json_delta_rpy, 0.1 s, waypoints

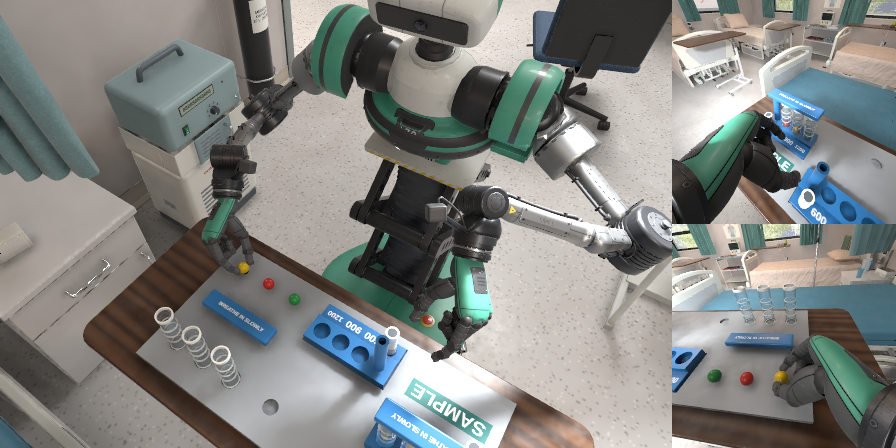R 525 -163 909, 14 64 -75, 98 -20 1, 8, tips 15 31 124, 15 64 125, 6 44 70, -10 40 61, -21 40 56. L 533 238 1035, 48 -34 -81, -59 -81 0, 36, tips 15 -11 124, 15 -82 126, 7 -43 74, -10 -40 66, -22 -39 60. Base. Camera 905 310 1742, -53 -34 -78, -54 84 0

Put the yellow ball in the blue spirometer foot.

{"right": {"position": {"x": 5.4, "y": 34.1, "z": 26.3}, "rotation": {"roll": 0.0, "pitch": -0.5, "yaw": -0.1}, "grip": 0.00, "thumb": {"thumb_x": 0.6, "thumb_y": 9.4, "thumb_z": -2.5}, "index": {"index_x": 1.0, "index_y": -9.4, "index_z": -2.9}, "middle": {"middle_x": 0.0, "middle_y": 0.0, "middle_z": -3.9}, "ring": {"ring_x": 0.0, "ring_y": 0.5, "ring_z": -3.3}, "little": {"little_x": 0.5, "little_y": 0.5, "little_z": -2.0}}, "left": {"position": {"x": 0.1, "y": -0.7, "z": 0.2}, "rotation": {"roll": -0.2, "pitch": -0.8, "yaw": 0.3}, "thumb": {"thumb_x": 0.5, "thumb_y": -0.2, "thumb_z": 0.0}, "index": {"index_x": 0.0, "index_y": 0.2, "index_z": 0.0}, "middle": {"middle_x": 0.0, "middle_y": 0.0, "middle_z": 0.1}, "ring": {"ring_x": -0.1, "ring_y": -0.1, "ring_z": -0.6}, "little": {"little_x": 0.1, "little_y": 0.5, "little_z": 0.2}}, "base": {"forward": -0.4, "left": 0.0, "turn_left": 0.0}}
